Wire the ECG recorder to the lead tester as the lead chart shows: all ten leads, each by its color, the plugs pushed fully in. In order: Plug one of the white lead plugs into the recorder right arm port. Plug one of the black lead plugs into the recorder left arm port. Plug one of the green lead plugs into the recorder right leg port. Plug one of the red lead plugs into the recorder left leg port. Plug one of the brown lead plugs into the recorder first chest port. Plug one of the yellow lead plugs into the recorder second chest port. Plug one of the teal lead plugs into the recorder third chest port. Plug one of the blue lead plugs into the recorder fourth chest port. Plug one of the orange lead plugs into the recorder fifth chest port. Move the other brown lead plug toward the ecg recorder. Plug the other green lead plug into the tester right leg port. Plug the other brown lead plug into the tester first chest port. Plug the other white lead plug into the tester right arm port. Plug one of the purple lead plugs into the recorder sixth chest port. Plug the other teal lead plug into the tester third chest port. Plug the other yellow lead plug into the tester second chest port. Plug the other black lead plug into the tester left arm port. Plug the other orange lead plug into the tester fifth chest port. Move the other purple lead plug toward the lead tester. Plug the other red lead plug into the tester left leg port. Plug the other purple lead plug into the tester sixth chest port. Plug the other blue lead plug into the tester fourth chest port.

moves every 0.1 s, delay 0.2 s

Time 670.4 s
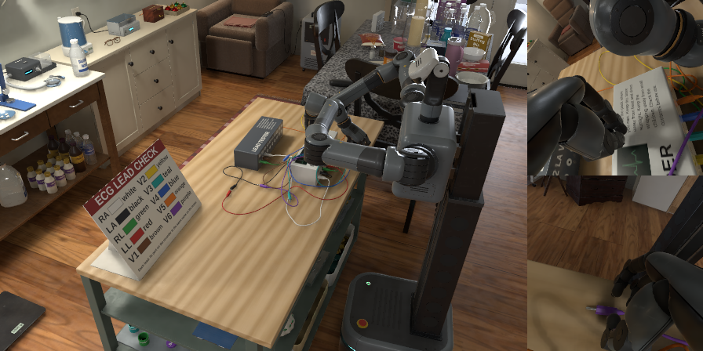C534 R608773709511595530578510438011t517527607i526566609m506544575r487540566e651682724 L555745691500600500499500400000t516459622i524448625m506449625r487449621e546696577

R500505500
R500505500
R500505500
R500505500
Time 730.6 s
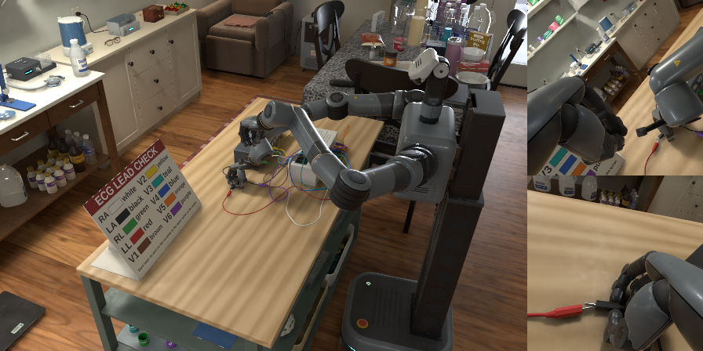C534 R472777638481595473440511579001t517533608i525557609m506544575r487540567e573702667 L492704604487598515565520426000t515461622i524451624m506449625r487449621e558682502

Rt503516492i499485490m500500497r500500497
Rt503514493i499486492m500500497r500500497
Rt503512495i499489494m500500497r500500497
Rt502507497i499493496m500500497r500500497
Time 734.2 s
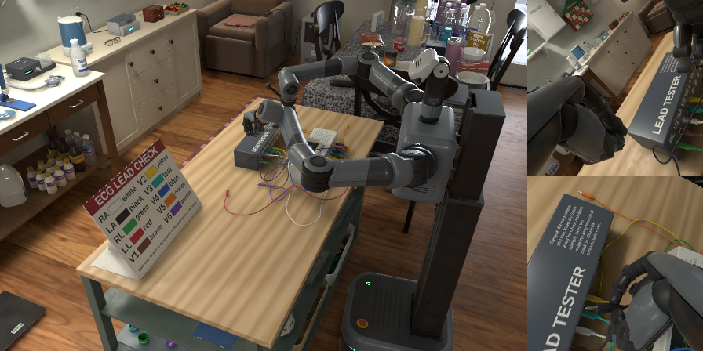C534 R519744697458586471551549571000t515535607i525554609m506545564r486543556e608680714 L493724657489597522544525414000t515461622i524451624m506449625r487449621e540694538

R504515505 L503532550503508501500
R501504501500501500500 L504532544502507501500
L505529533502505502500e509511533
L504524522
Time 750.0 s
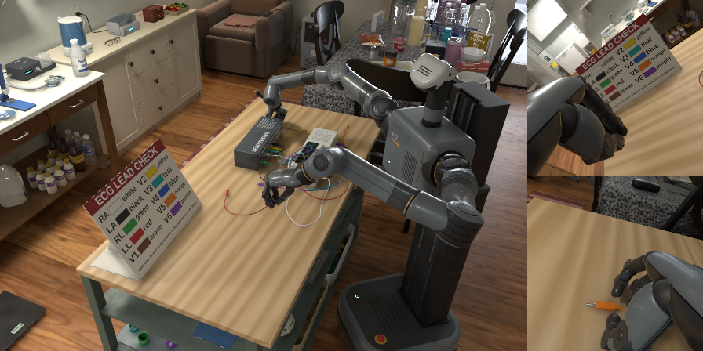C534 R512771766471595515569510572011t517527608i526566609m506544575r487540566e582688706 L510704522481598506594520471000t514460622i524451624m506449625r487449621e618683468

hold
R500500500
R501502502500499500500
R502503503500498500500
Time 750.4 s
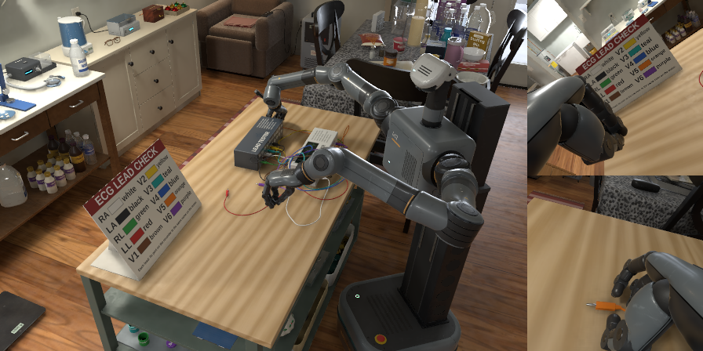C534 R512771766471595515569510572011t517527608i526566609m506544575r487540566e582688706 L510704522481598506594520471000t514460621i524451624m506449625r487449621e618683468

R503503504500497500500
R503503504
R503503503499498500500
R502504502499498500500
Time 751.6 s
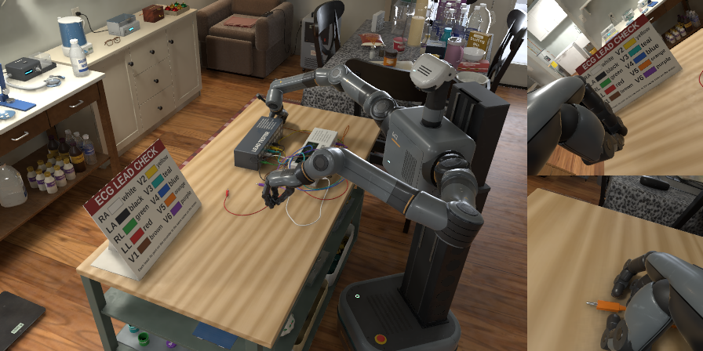C534 R514777768470595512565511575011t517527608i526566609m506544575r487540566e582690706 L510704522481598506594520471000t515460621i524451624m506449625r487449621e618683468

R500504500
R500500500
hold
R500500500i500501501
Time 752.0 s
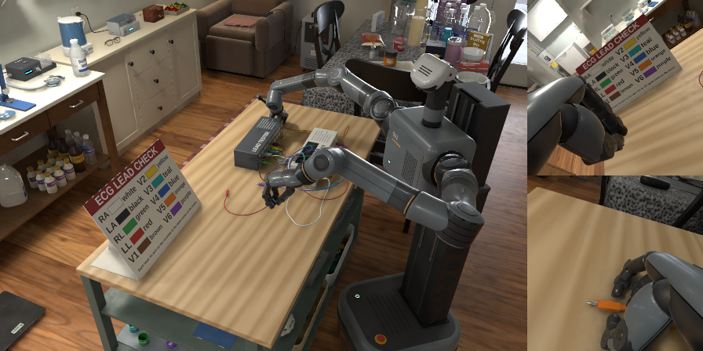C534 R514778768470595513565510575011t517527608i526565608m506544575r487540566e581691706 L510704521481598506594520471000t515460621i524451625m506449625r487449621e618683468

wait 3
Rt500505500i500495500
hold
Ri500495500
Ri500495500
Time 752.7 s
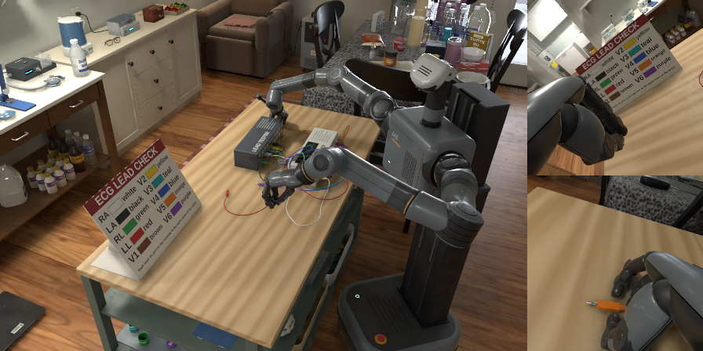C534 R514778768470595513565510575010t517528608i526565609m506544575r487540566e581691706 L510704522481598506594520471000t515460621i524451625m506449625r487449621e618683468

Rt500501500i500495500
Rt500501500i500495500
Rt500503500i500495500 Lt501498500
Rt500501499i500498499
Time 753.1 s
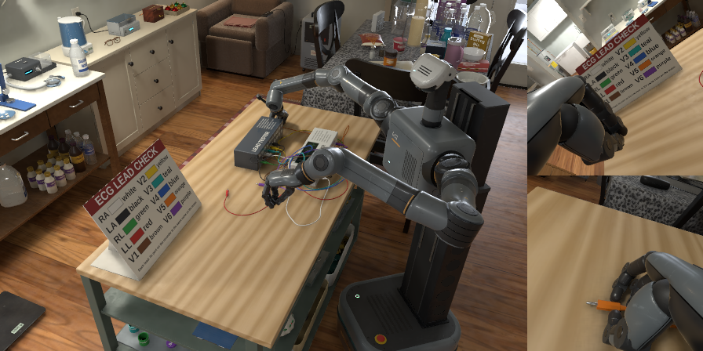C534 R514778768470595513565510575002t517532608i525558609m506544575r487540566e581691706 L510704522481598506594520471000t515460621i524451625m506449625r487449621e618683468

R500501500t501508496i499493495m500500498r500500498
R500502500501500500500t502514492i499488491m500500497r500500497
R500501500t502516492i499487491m500500497
Rt503515494i499487493m500500497r500500497
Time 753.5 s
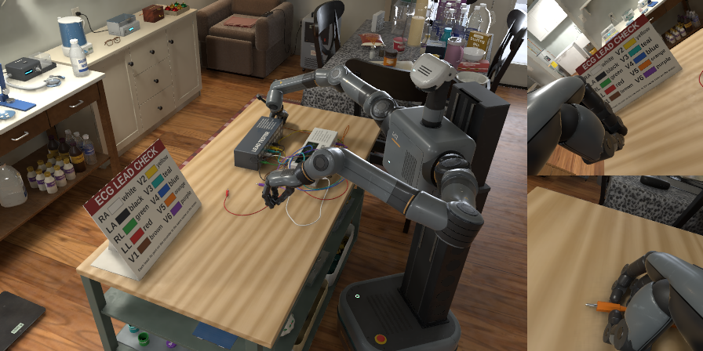C534 R514778768470595512565511575000t517533607i525555608m506544574r487541566e581691706 L510704522481598506594520471000t515460622i524450625m506449625r487449621e618683468

Rt503509497i499491496m500500497r500500497
Rt503506498i500494497m500500497
Rt503508497i499492496m500500497r500500497
Rt503510496i499491495m500500497
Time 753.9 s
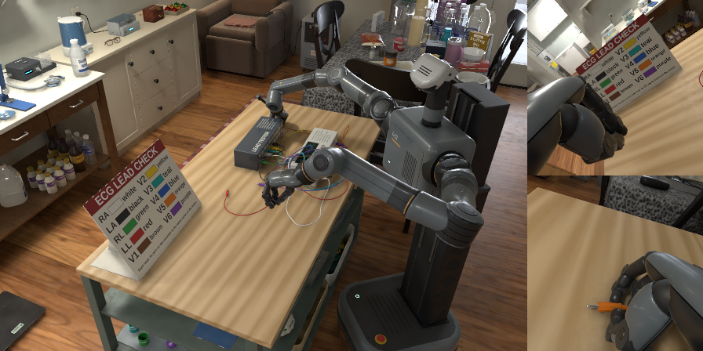C534 R514778768470595513565510575000t516535607i525554608m506544570r487541562e581691706 L510704521481598506594520471000t515460622i524450625m506449625r487449621e618683468

R500493500t503512495i499488493m500500497r500501497 Li500499500
R500479500t504514493i499487491m500500497
R500463501499499501500t503510495i499490494m500500497r500501498
R501451500498497501500t503506497i500494496m500501498r500501498
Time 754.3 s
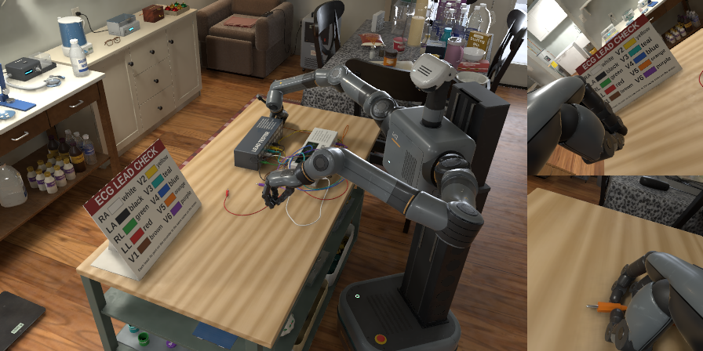C534 R514778768471595513565510575000t516534607i525555609m506544567r487541559e582690706 L510704522481598506594520471000t515460622i524450625m506449625r487449621e618683468

R500445497497496501500t503507497i499493496r500501499
R497445488496495502500t503509496i499491495
R494454475496495502500t503511495i499490493
R491468459496495501500t503513494i499488492
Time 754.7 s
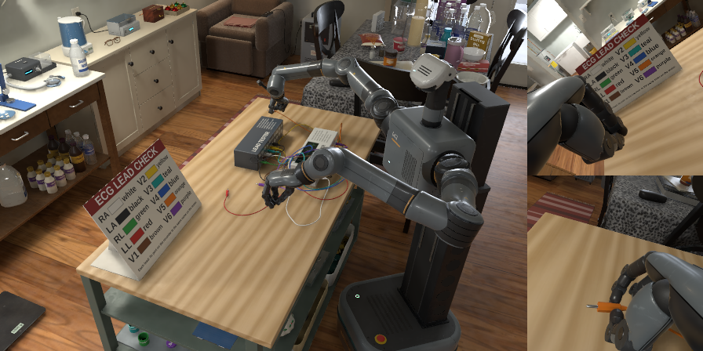C534 R514757768469594510562513577000t516534607i525554609m506545563r486542556e589681708 L510704522481598506594520471000t515460622i524451624m506449625r487449621e618683468

R488480448495494501500t504514493i499487491
R486487443494493501500t504516492i499486490
R486492442494493501500 Lt500499499
R486494440494493501500
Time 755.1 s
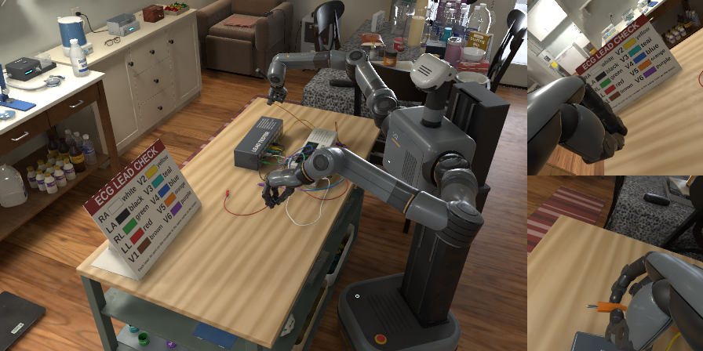C534 R510742751466594501555519581000t516534607i525554609m506545563r486542556e597675708 L510704522481598506594520471000t515460622i524451624m506449625r487449621e618683468

R486496440494493501500
R486497441494493501500
R487498442494493501500 Lt501498500
R487499444494493501500t505511495i499489493
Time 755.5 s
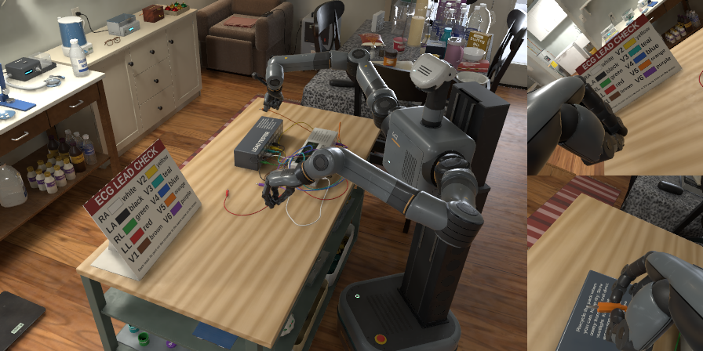C534 R505739725465593490546527585000t516535607i525554608m506545563r486542556e597674708 L510704522481598506594520471000t514461621i524451624m506449625r487449621e618683468

R488499448495494500500t504509496i499490494
R490499457495495500500t504505498i499493496m500500499
R493500469496496500500 Li500497501
R497500486t504506497
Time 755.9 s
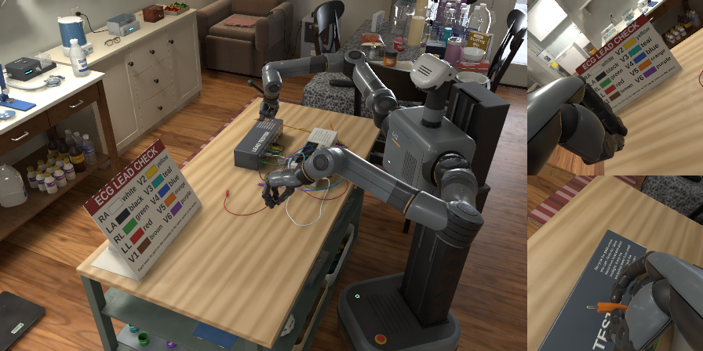C534 R499738701465591479537534586000t516535607i525554609m506545563r486542556e592676707 L510704522481598506594520471000t514461622i524451624m506449625r487449621e618683468

hold
Li500499500
R500500500
hold
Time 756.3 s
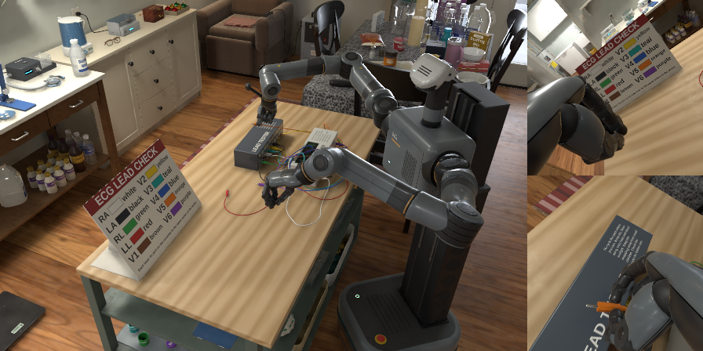C534 R497738692466591475534536587000t517534607i525554609m506545563r486542556e589677706 L509704522481598506594520471000t515460622i524449625m506449625r487449621e618683468

hold
R500501499
hold
hold
hold
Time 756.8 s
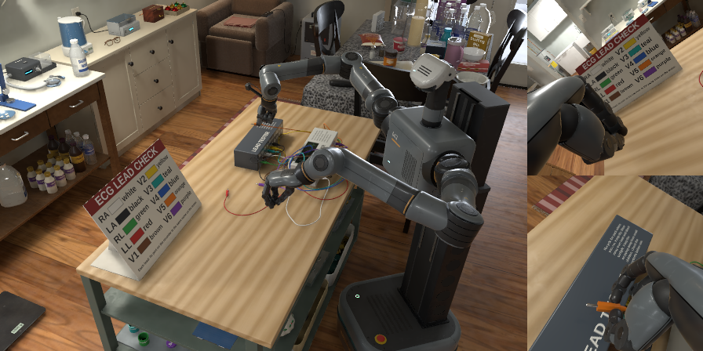C534 R497738692466591475534537586000t517534607i525554609m506545563r486542556e589677706 L510704522481598506594520471000t515460622i524451624m506449625r487449621e618683468

hold
B500500494
B500500481
R500499501 L500500501 B500500465
B500500452
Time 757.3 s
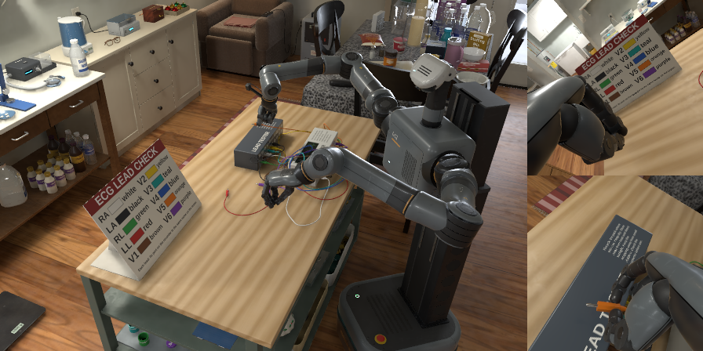C534 R498738693466591475535537586000t517534607i525554609m506545563r486542556e590677706 L509704523481598507593520470000t515460622i524451624m506449625r487449621e618683468

R501501503 L500499503 B500500441
L500499502 B500500434
R501500501 L500500501 B500500428
B500500426
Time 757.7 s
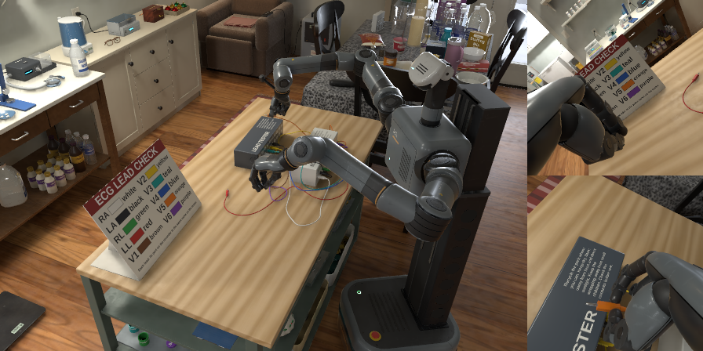C534 R515738716463591481548536580000t518533607i525554609m506545563r486542556e605677713 L500704545482598509588520456000t515460622i524451624m506449625r487449621e601683473

B500500426
R501500500 B500500430
B500500436
B500500445
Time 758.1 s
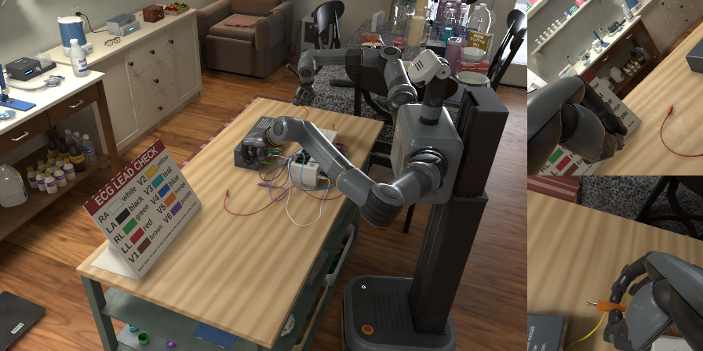C534 R545738742459591489564537568000t518533607i525554609m506545563r486542556e632677720 L493704580485598513576520438000t515460622i524451624m506449625r487449621e576683487

B500500457
R499499499 B500500470
R498499498 L500500498 B500500484
R497499498 L499500497
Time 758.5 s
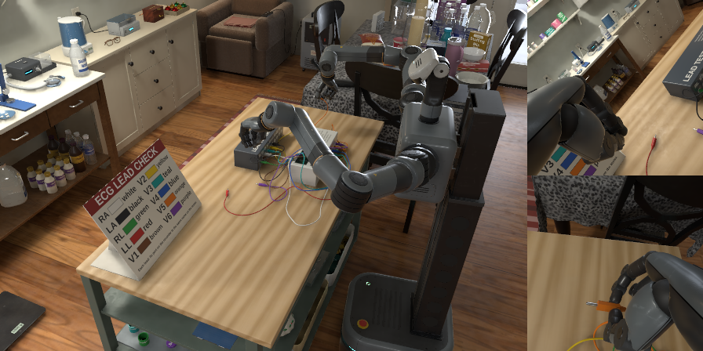C534 R570738757458591496574537557000t518533607i525554609m506545563r486542556e654676721 L493704604487598515565520427000t515460622i524451624m506449625r487449621e559683501

hold
hold
hold
hold
